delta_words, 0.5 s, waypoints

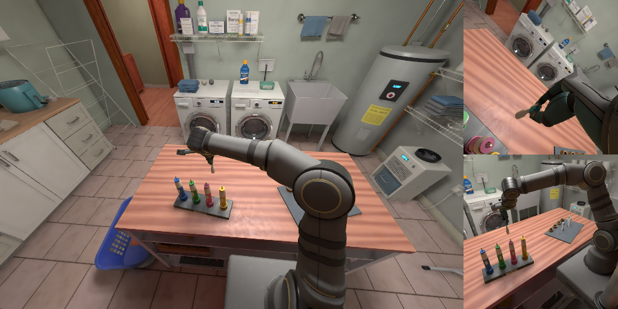R -84 457 450, 0 100 0, 15 0 99, 4, tips 13 28 104, 13 51 105, 5 38 53. Base. Camera 724, 0 68 73, 100 0 0

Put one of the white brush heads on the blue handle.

R left 148 up 23 near 32 cw 4 close 4t501507498i501493498m500500500
